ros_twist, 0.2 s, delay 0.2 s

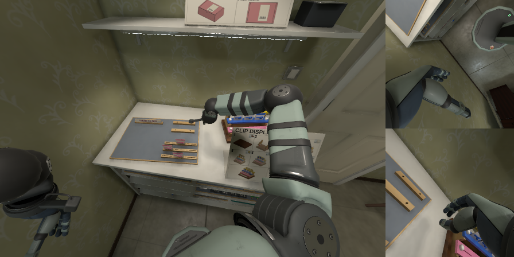R 596 -339 180, 16 -7 -98, 85 -50 17, 14, tips 12 26 104, 19 53 105, 6 53 105, -8 34 56. L 265 248 337, -71 44 -55, -62 0 79, 81, tips 13 10 103, 18 -89 104, 3 -90 105, -11 -90 102. Base. Head -26 47. Camera 126 -36 718, 61 -30 -73, -43 -90 0

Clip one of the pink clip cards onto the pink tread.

right_twist: {linear: {x: 0.024, y: 0.213, z: -0.087}, angular: {x: 0.03, y: 0.07, z: 0.02}}
right_gripper: {position: 0.014}
right_thumb: {thumb_x: 0.000, thumb_y: 0.000, thumb_z: 0.000}
right_index: {index_x: 0.000, index_y: 0.000, index_z: 0.000}
right_middle: {middle_x: 0.000, middle_y: 0.000, middle_z: 0.000}
right_ring: {ring_x: 0.000, ring_y: 0.000, ring_z: 0.000}
left_twist: {linear: {x: 0.000, y: 0.000, z: 0.000}, angular: {x: 0.00, y: 0.00, z: 0.00}}
left_gripper: {position: 0.081}
left_thumb: {thumb_x: 0.000, thumb_y: 0.000, thumb_z: 0.000}
left_index: {index_x: 0.000, index_y: 0.000, index_z: 0.000}
left_middle: {middle_x: 0.000, middle_y: 0.000, middle_z: 0.000}
left_ring: {ring_x: 0.000, ring_y: 0.000, ring_z: 0.000}
cmd_vel: {linear: {x: 0.000, y: 0.000}, angular: {z: 0.00}}
head: {pan: 0.00, tilt: 0.00}
